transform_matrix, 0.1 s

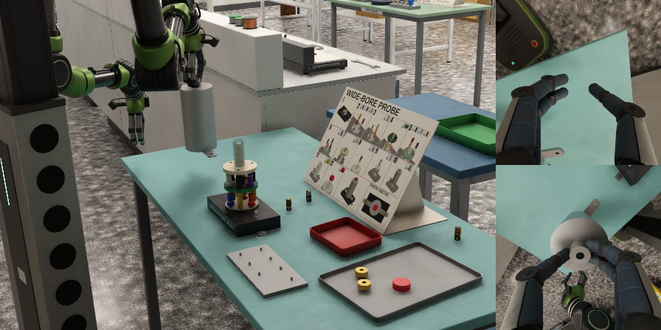R 459 171 1061, 0 0 -100, -86 -52 0, 20, tips 0 -18 144, 12 19 146, -12 19 146. L 373 392 855, 0 -1 -100, 64 77 0, 30, tips 0 24 145, 12 -23 146, -12 -22 146. Base. Camera -608 -1484 1511, 56 75 -34, 79 -61 -5
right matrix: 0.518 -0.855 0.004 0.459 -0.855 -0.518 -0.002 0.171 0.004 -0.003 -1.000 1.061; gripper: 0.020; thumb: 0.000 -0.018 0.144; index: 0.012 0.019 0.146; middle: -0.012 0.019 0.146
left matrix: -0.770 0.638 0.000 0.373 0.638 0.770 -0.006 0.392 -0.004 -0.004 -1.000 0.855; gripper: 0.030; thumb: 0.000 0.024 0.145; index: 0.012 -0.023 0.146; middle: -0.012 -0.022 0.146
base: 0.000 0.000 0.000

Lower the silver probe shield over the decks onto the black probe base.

right matrix: 0.518 -0.855 0.005 0.458 -0.855 -0.518 -0.001 0.173 0.004 -0.003 -1.000 1.063; gripper: 0.005; thumb: 0.000 0.006 0.133; index: 0.012 -0.001 0.138; middle: -0.012 0.000 0.138
left matrix: -0.770 0.638 0.001 0.373 0.638 0.770 -0.007 0.393 -0.005 -0.005 -1.000 0.854
base: 0.000 -0.007 0.000
